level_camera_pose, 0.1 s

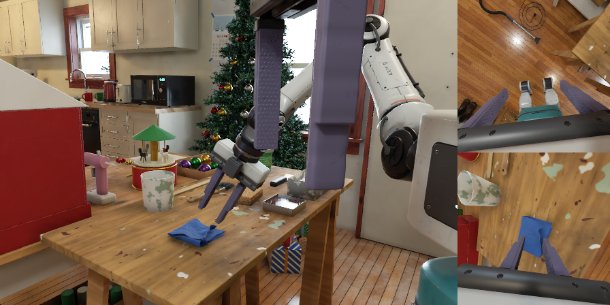R -33 302 772, -43 87 22, 78 49 -40, 43. L 53 57 288, 0 100 0, -18 0 98, 128. Camera 375, 0 20 98, 100 -2 0
R492576443457587522578549460043 L513514322500600500482500598128

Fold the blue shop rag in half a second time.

R490574444473595514585531457056
